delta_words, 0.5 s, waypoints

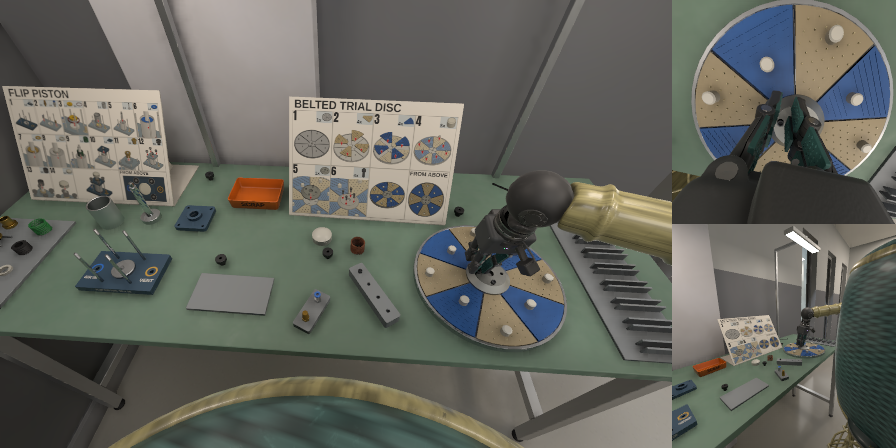R 311 543 403, 0 98 22, 100 0 -1, 16. Base. Head 17 47. Camera 601, 0 73 69, 100 0 0

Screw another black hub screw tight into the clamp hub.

R left 13 near 5 ccw 53 B500500500 E500500
